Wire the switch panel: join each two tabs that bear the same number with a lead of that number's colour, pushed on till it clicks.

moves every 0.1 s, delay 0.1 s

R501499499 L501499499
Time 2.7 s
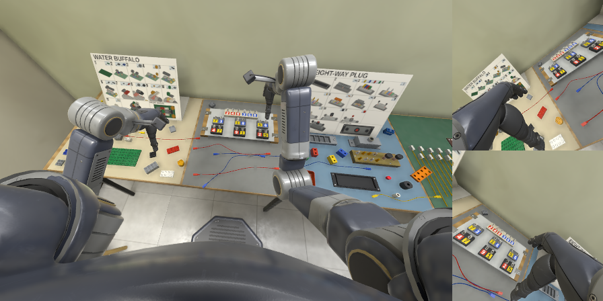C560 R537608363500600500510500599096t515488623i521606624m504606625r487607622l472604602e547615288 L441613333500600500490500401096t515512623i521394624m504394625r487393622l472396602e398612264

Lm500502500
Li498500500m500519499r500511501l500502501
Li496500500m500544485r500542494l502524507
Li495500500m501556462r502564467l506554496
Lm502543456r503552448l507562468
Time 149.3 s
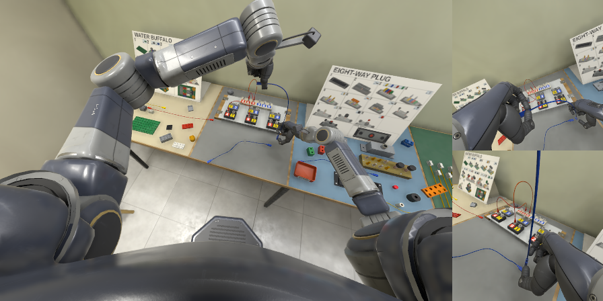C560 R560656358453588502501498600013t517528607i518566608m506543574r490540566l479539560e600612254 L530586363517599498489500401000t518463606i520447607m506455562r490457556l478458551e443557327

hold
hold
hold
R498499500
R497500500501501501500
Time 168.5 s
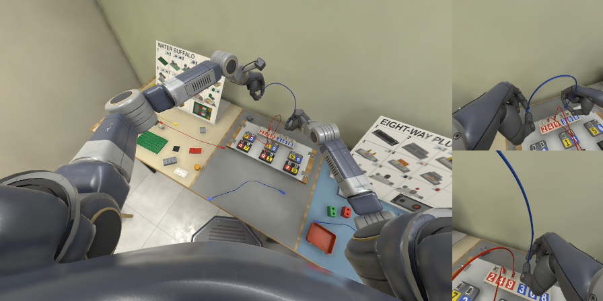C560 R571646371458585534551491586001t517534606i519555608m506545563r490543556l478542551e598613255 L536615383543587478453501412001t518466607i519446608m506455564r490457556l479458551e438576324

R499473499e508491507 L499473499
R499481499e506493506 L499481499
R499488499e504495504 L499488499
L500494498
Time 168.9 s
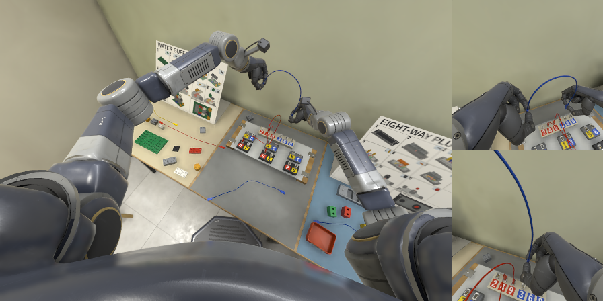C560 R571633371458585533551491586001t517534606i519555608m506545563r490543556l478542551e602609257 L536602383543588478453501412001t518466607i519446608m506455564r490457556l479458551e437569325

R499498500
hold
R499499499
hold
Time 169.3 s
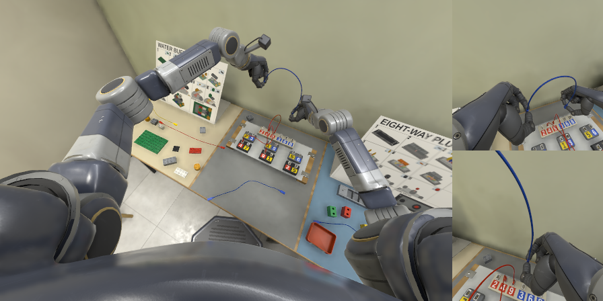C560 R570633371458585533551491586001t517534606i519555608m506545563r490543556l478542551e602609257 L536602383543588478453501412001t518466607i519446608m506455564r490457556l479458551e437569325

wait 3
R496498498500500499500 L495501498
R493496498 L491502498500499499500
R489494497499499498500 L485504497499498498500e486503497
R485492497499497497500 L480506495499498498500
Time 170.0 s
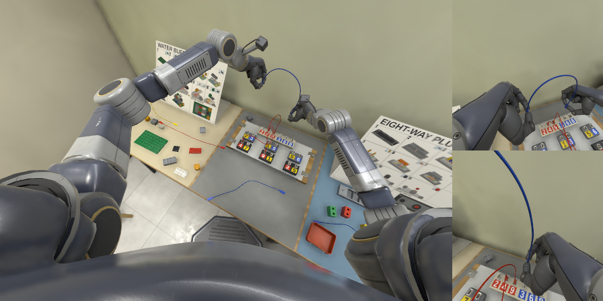C560 R569632371459585533551491586001t517534606i519555608m506545563r490543556l478542551e602609258 L534602382544587478454501411001t518466607i519446608m506455564r490457556l479458551e435570325

R481490496499497496500 L475508493499498498500
R478488495499497496500 L470511493499497497500
R474485495498496495500e502490518 L464513492499496496500
R470483495497495494500e503487523 L460515491499495496500
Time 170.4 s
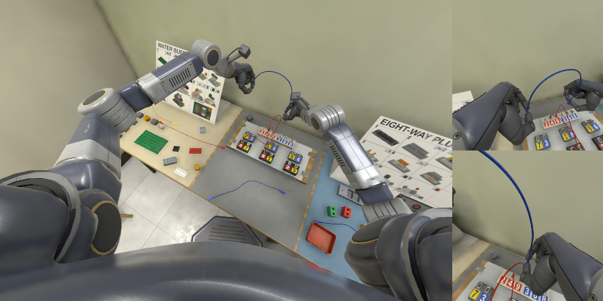C560 R561628369463588530546490588001t517534606i519555608m506545563r490543556l478542551e602608261 L522607380549585479458502409001t518466607i519446608m506455564r490457556l479458551e425574321

R466482494497494494500e500486527 L456516490499495496500
R463481493497494494500e497485530 L453518489498495496500
R461480493497494493500e493483534 L453519488498495496500
R459480493497494493500e489482537 L455518488498495495500
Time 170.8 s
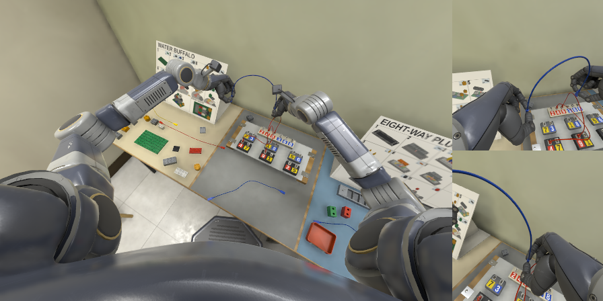C560 R546620367469592522537490592001t517534606i519555608m506545563r490543556l478542551e602602272 L503615376555581481465502406001t518466607i519446608m506455564r490457556l479458551e409584311

R458480493497494493500e485480539 L458518489498494495500
R457481494497494493500e481479539 L460519489498494496500
R455481494497494493500e475478539 L462518488498495496500
R454481494497494494500e470477538 L463518488499495496500
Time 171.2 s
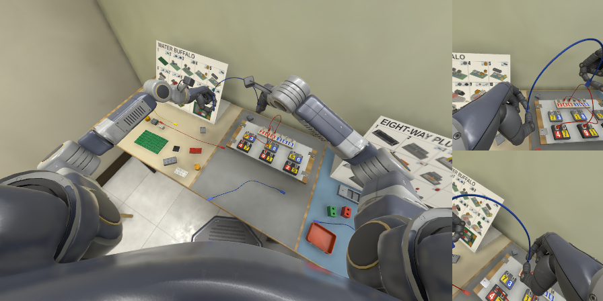C560 R528612364478596516528491596001t517534606i519555608m506545563r490543556l478542551e596594289 L485623372563577485474502403001t518466607i519446608m506455564r490457556l479458551e398593295

R453481494498495494500e466476536 L465518488499495496500
R452481494498495494500e461476533 L468518488498495496500
R454482495497494494500e460477528 L471517488498495496500
R458484495497495494500e461477523 L473516489499495496500
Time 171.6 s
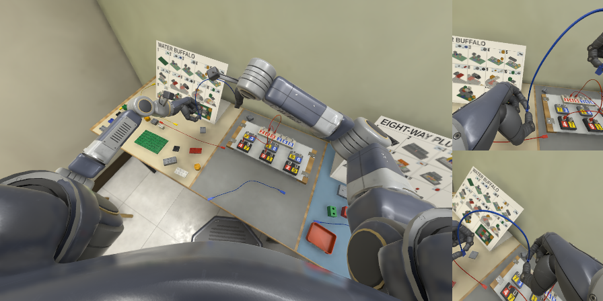C560 R507604362486599510519493598001t517534606i519555608m506545563r490543556l478542551e582583305 L470631368569572488482501402001t518466607i519446608m506455564r490457556l479458551e394601280

R464486495498496495500t502506498i502492495 L477513491499496497500
R469488496499496496500 L480511492499497498500
R476490497499497497500 L485509493499498498500e500504488
R481492497499498498500 L488507494499498498500
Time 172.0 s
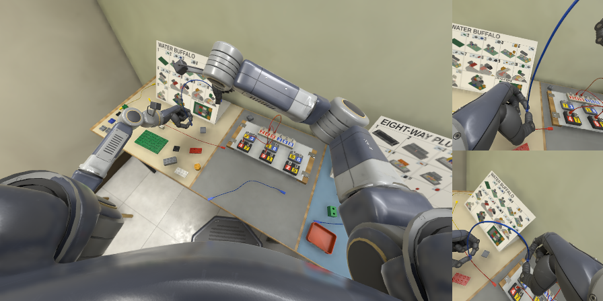C560 R492598361493600506512495599001t518534607i520554608m506545563r490543556l478542551e566575313 L460636364573568492488501401001t518466607i519446608m506455564r490457556l479458551e395607269

R486494497500498499500 L491505496499498499500t500495497i501505497l500500501
R492496498500499499500 L495503497
R497498499
L500499498500500500500
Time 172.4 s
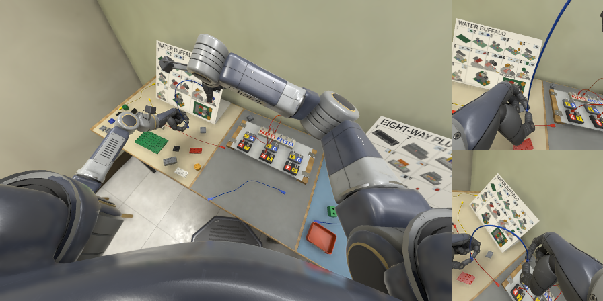C560 R486596360495600505510496599001t519534607i521554608m506545563r490543556l478542551e559572315 L457639363574567493490500400001t517466607i519445609m506455564r490457557l478458552e395608266

L501499499
L501499499
hold
hold
R502499498 L502499499
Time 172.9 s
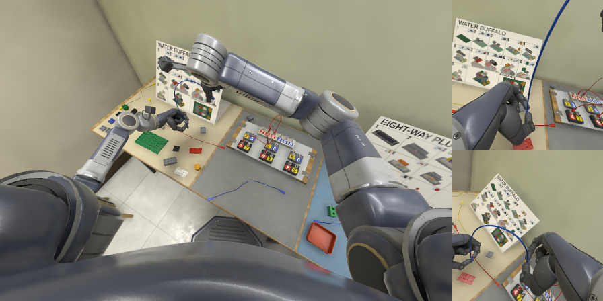C560 R486596360495600505510495599001t519534607i521554608m506545563r490543556l478542551e559572315 L457639363574567492490500400001t517466607i519445609m506455564r490457557l478458552e395608265

R503499498
hold
R502500499t501507496
hold
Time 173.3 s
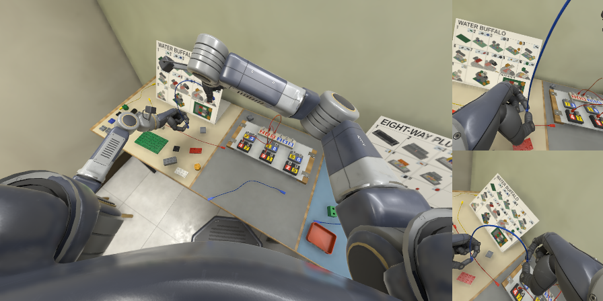C560 R487596360495600505510495599001t519534607i521554608m506545563r490543556l478542551e559572315 L457639363574567492490500400001t517466607i519445609m506455564r490457557l478458552e395608265

L501499499
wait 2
Lt500497499i500502499
Lt499500500i500501500
Lt500502500i500498500
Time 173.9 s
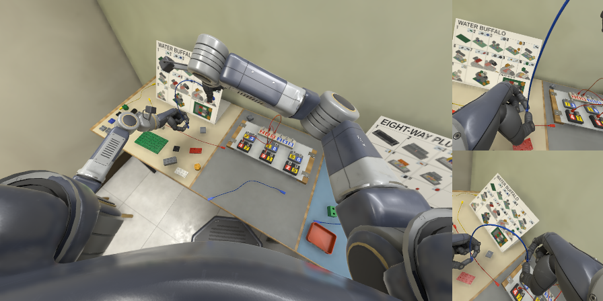C560 R487596360495600505510495599001t519534607i521554608m506545563r490543556l478542551e559572315 L457639363574567492490500400001t517466607i519445609m506455564r490457557l478458552e395608265

Lt501504501i500497500
Lt501505501i500496500
Lt500507500i499490499m500501503r500501502l500500501
Lt500505500i499491499m500501505r500501504l500502504
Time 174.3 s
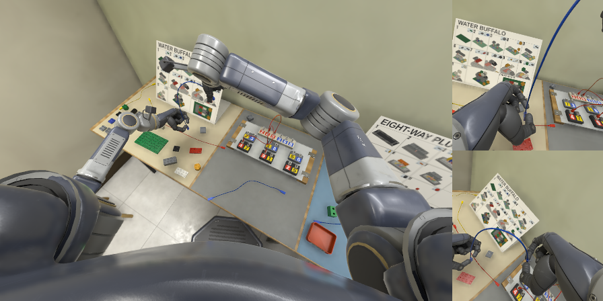C560 R487596360495600505510495599001t519534607i521554608m506545563r490543556l478542551e559572315 L457639363574567492490500400006t518469607i519443609m506455564r490457557l478458552e395608265

Lt500502499m500500506l500501503
Lt500499499m500500506r500503504l501502505
Lm500500505r500502504
L499499499m500501504
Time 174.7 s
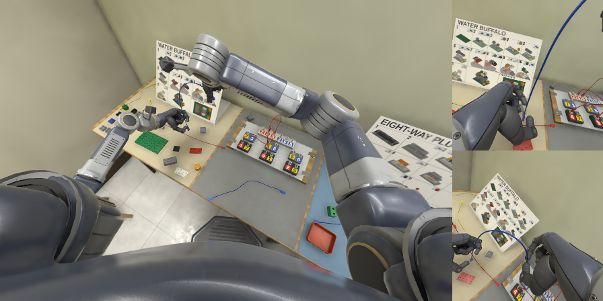C560 R487596360495600505510495599001t519534607i521554608m506545563r490543556l478542551e559572315 L457639363574567492490500400013t517473606i518434608m506456571r490460562l478460557e395608265

L496499499501500502500r500500502l500500502
L491499500501500504500r500500502
L486499500500500506500
L481499501500500508500
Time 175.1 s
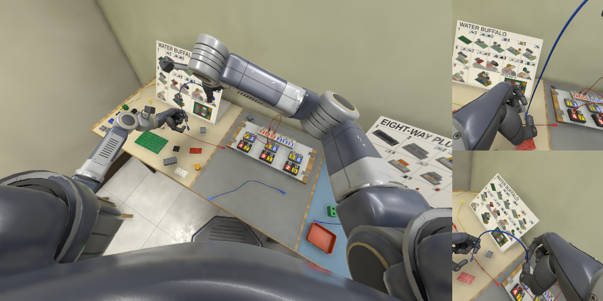C560 R487596360495600505510495599001t519534607i521554608m506545563r490543556l478542551e559572315 L455639363572569493490500400012t517473606i518434608m506457574r490461564l478461559e394608265

L477498501501500509500r500499501e489487502
L474498501501500510500e489486501
L474499501501500510500e490487501
L476499501501500510500
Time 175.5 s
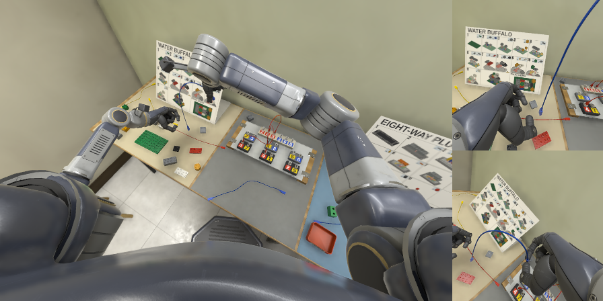C560 R487596360495600505510495599001t519534607i521554608m506545563r490543556l478542551e559572315 L444639364562578494490499400012t517473606i518434608m506457574r490460566l478461559e390603266

L479499501501500509500
L484499501501500507500
L490499500501500505500
L495499499
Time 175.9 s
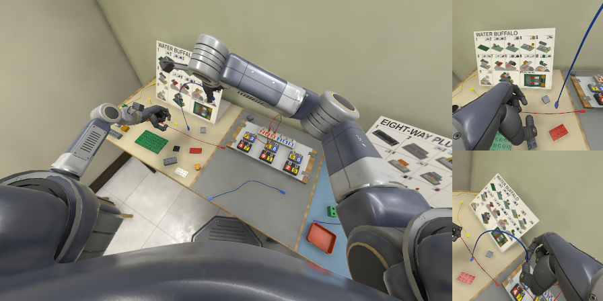C560 R487596360495600505510495599001t519534607i521554608m506545563r490543556l478542551e559572315 L434639365551586495490500400012t517473606i518434608m506457574r490460566l478461559e387598266

hold
L500499499
hold
hold
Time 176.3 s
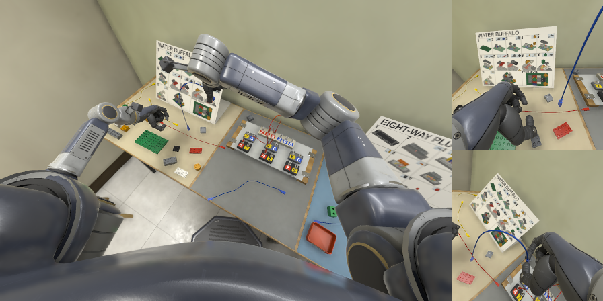C560 R487596360495600505510495599001t519534607i521554608m506545563r490543556l478542551e559572315 L433639365550586495490500400012t517473606i518434608m506457574r490460566l478461559e387598266

L507502500500502500500
L514506501500505500500
R501499499 L524510502500509499500
L532513502500512499500e509504520
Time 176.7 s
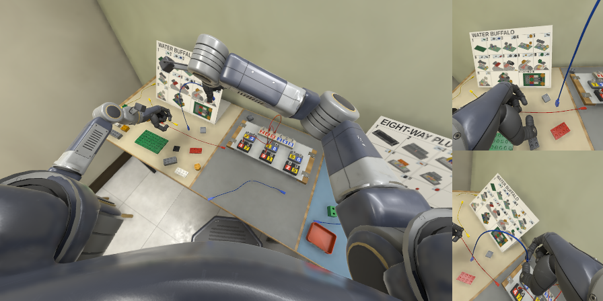C560 R487596360495600505510495599001t519534607i521554608m506545563r490543556l478542551e559572315 L438642366550586491483500401012t517473606i518434608m506457574r490460566l478461559e389599269

L534512500500511499500e508503519
L532508498500507500500e507503514
L528503495500503500500e506504507
L523500493e504503503
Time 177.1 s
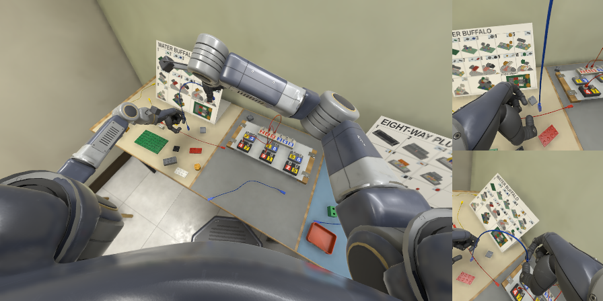C560 R487596360495600505510496599001t519534607i521554608m506545563r490543556l478542551e559572314 L452646365549586485471500404012t517473606i518434608m506457574r490460566l478461559e391601275

L516499494e502501502
L509499496e501500502
L504499498
hold
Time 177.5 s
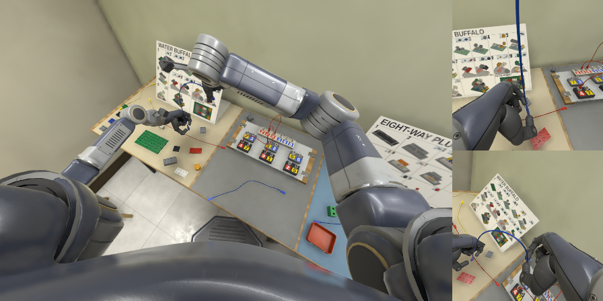C560 R486596360495600505510495599001t519534607i521554608m506545563r490543556l478542551e559572315 L456646364550586485472500404012t517473606i518434608m506457574r490460566l478461559e392601275

hold
L501499500501501499500
Lt500496500i500504500
L501499499501500500500t500495500i500505500
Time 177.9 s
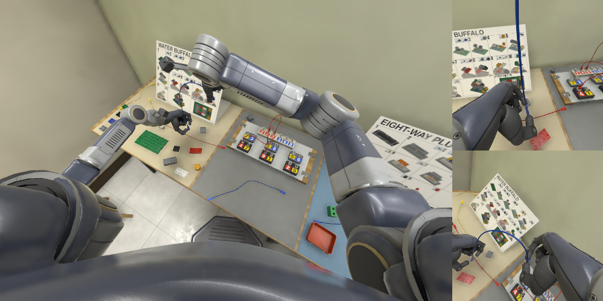C560 R486596360495600505510495599001t519534607i521554608m506545563r490543556l478542551e559572315 L456646364550585485471501404012t517473606i518434608m506457574r490460566l478461559e392602275

Li500505500
Li501505500
Li501505500
Lt500499500i501505500
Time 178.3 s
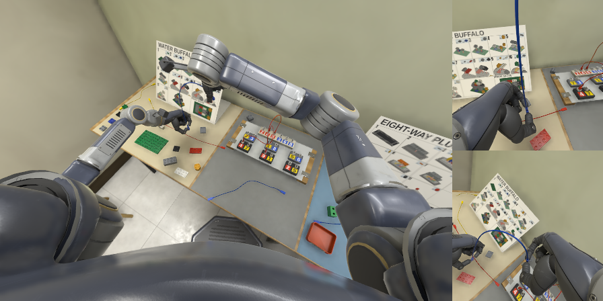C560 R486596360495600505510495599001t519534607i521554608m506545563r490543556l478542551e559572315 L456646364550585486471501404004t517467606i518441608m506457574r490460566l478461559e392602275

Lt500498500i500505500
Lt500497500i500505500
Lt500498500i500503500
Lt500499499i500502498
